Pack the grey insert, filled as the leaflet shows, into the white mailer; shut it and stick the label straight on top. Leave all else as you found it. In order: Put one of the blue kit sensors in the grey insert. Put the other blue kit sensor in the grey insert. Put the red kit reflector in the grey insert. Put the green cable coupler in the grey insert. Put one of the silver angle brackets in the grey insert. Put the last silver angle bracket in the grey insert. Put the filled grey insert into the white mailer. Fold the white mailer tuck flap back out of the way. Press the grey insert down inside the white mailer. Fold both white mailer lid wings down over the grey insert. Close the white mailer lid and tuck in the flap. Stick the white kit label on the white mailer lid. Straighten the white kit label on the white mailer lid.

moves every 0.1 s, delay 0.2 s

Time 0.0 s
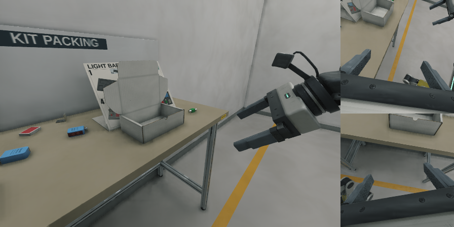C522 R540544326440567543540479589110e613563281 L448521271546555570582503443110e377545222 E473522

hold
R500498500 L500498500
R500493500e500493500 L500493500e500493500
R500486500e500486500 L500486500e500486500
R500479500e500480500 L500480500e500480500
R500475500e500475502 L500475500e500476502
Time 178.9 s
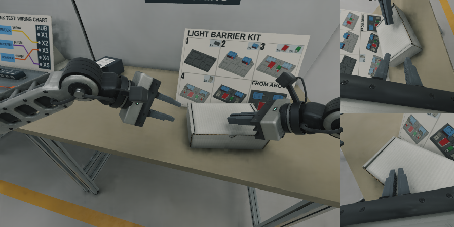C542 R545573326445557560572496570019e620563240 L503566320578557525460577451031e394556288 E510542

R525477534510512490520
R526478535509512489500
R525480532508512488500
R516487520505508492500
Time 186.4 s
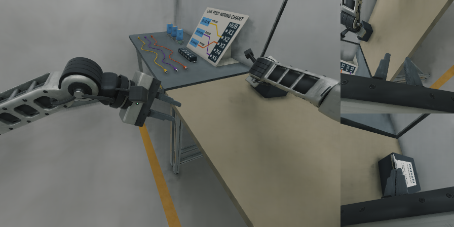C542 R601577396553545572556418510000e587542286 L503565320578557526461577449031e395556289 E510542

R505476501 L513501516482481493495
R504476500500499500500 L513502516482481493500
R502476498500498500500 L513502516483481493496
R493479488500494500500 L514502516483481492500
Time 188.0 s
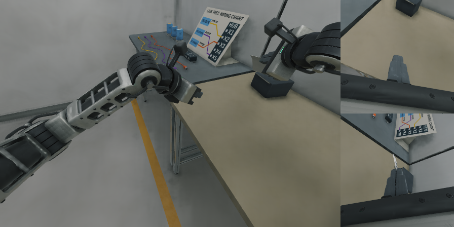C542 R569545356502545589540418541000e620526255 L523568344568557546556500417000e425571300 E510542

R466486462500483500500
R479491476500490501500
R492497491500496501500
hold
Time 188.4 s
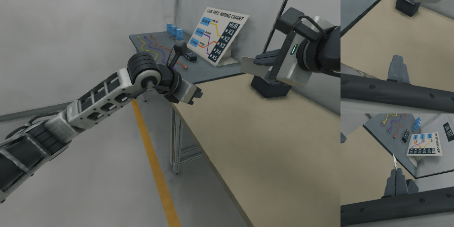C542 R555539340480545587529418549000e623523248 L523568344568557546556500417000e425571300 E510542

hold
B500500499
B498500495
B495500486
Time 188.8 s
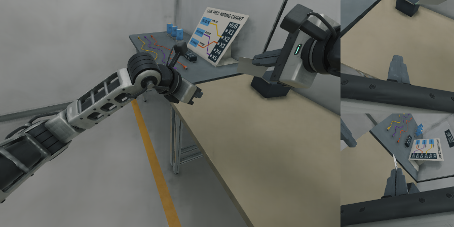C542 R554538339479545587529418549000e623524248 L523568344568557546556500417000e425571300 E510542

B492500475
L501500500 B489500464
R501500500 L501500500 B485501455
B482501447
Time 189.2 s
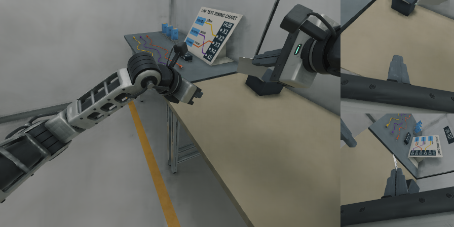C542 R554538339479545587529418550000e623524245 L523568344568557546556500417000e426571301 E510542

L501499499 B480501440
R501500499 B478501433
B476502427
B475502423
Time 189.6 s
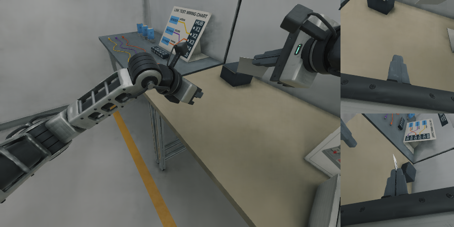C542 R554538339479545587529418550000e623524243 L523568344568557546556500417000e428571301 E510542

B474502421
L500500500 B474502420
B474502419
B474502420
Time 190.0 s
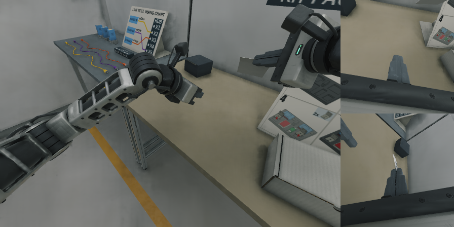C542 R554539338478545587529418550000e623524242 L523568344568558546556500417000e428571301 E510542

B475502424
B477501428
L499500500 B479501433
B480501440
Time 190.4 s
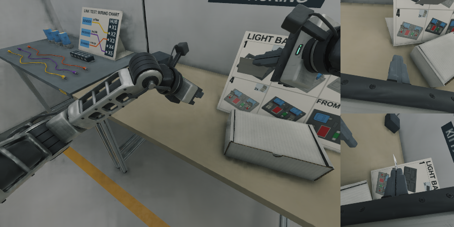C542 R554538339478545587529418549000e623524243 L524568344568558546556500417000e428571301 E510542

B483501448
B486501456
R499500501 B489501466
L499500501 B492500476
